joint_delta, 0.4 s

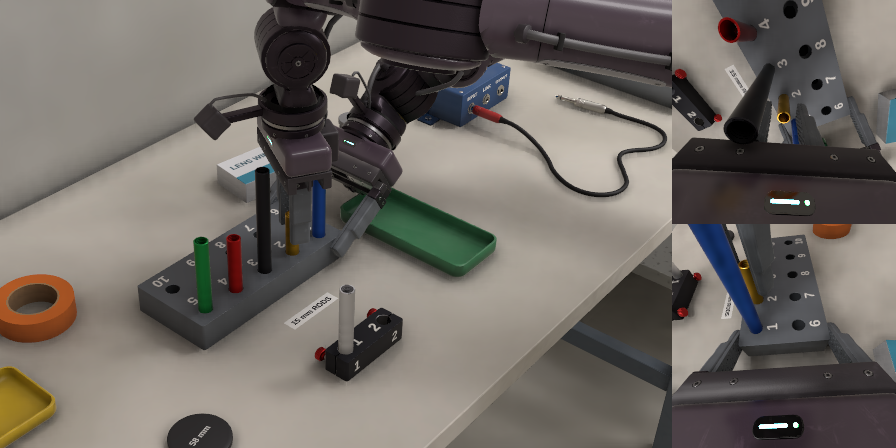R joints 73 -8 -109 39 -15 34 -112, 579 242 23, 0 85 -53, 100 0 0, 100. L joints 105 43 -120 83 -71 13 9, 547 295 70, 0 0 -100, 87 -50 0, 30. Torso joints 709. Camera -100 997 728, 53 -63 -57, -76 -65 2

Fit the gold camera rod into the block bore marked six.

R501500500500499500501490 L500501500499500501499470
